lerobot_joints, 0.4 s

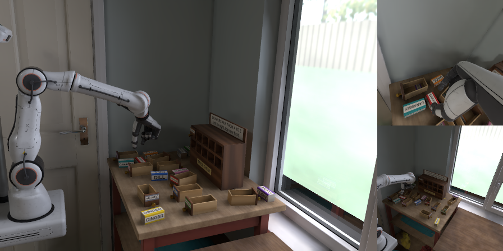R joints -1 1 108 24 67 -71, 551 164 127, -19 23 -96, 77 64 0, 25, tips 21 34 177, 22 99 178, 9 62 106, -14 57 94, -30 55 85. Torso joints 373. Base. Camera 188 -1279 600, 39 89 -25, 92 -39 3
{"j1.pos": -0.6, "j2.pos": 1.3, "j3.pos": 107.6, "j4.pos": 24.3, "j5.pos": 66.5, "j6.pos": -71.3, "grip.pos": 18, "thumb_x.pos": 21.4, "thumb_y.pos": 34.0, "thumb_z.pos": 176.5, "index_x.pos": 21.7, "index_y.pos": 98.6, "index_z.pos": 178.1, "middle_x.pos": 9.1, "middle_y.pos": 62.0, "middle_z.pos": 105.5, "ring_x.pos": -14.1, "ring_y.pos": 57.2, "ring_z.pos": 93.6, "little_x.pos": -30.0, "little_y.pos": 55.4, "little_z.pos": 84.6, "t1.pos": 373.1, "forward.pos": 0.0, "left.pos": 0.0, "turn_left.pos": 0.0}

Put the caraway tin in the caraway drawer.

{"j1.pos": -1.3, "j2.pos": 7.6, "j3.pos": 101.2, "j4.pos": 20.3, "j5.pos": 79.8, "j6.pos": -88.6, "grip.pos": 18, "thumb_x.pos": 21.6, "thumb_y.pos": 34.1, "thumb_z.pos": 176.7, "index_x.pos": 21.4, "index_y.pos": 98.8, "index_z.pos": 178.1, "middle_x.pos": 9.0, "middle_y.pos": 62.4, "middle_z.pos": 105.3, "ring_x.pos": -14.9, "ring_y.pos": 57.2, "ring_z.pos": 93.7, "little_x.pos": -29.5, "little_y.pos": 55.5, "little_z.pos": 84.7, "t1.pos": 373.1, "forward.pos": 0.0, "left.pos": 0.0, "turn_left.pos": 0.0}
